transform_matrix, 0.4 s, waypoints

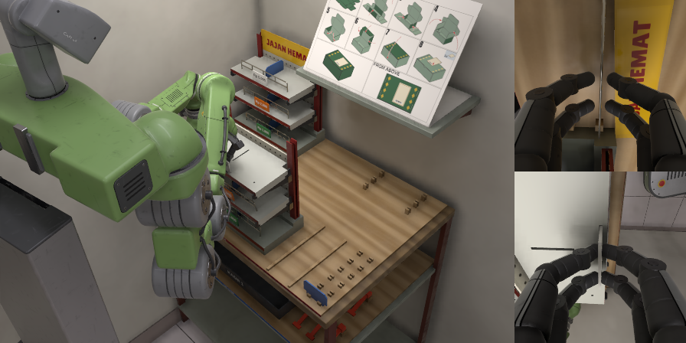R 476 53 1127, 14 18 -97, -98 19 -11, 0, tips 19 -5 146, 18 7 145, -18 5 146, -18 -7 145. L 654 299 930, -1 0 -100, 98 -21 -1, 13, tips 18 14 146, 18 -14 146, -18 -14 146, -18 14 146. Base. Camera -390 -763 2062, 60 48 -64, 58 -81 -6
right matrix: -0.162 -0.977 0.141 0.476 -0.965 0.187 0.182 0.053 -0.204 -0.106 -0.973 1.127; gripper: 0.000; thumb: 0.019 -0.005 0.146; index: 0.018 0.007 0.145; middle: -0.018 0.005 0.146; ring: -0.018 -0.007 0.145
left matrix: 0.205 0.979 -0.009 0.654 0.979 -0.205 0.002 0.299 0.000 -0.009 -1.000 0.930; gripper: 0.013; thumb: 0.018 0.014 0.146; index: 0.018 -0.014 0.146; middle: -0.018 -0.014 0.146; ring: -0.018 0.014 0.146
base: 0.000 0.000 0.000

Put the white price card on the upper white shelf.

right matrix: -0.163 -0.977 0.140 0.477 -0.965 0.188 0.182 0.053 -0.204 -0.105 -0.973 1.121; thumb: 0.019 0.020 0.130; index: 0.018 -0.028 0.121; middle: -0.018 -0.029 0.121; ring: -0.018 0.026 0.123
left matrix: 0.205 0.979 -0.008 0.653 0.979 -0.205 0.003 0.300 0.001 -0.009 -1.000 0.930
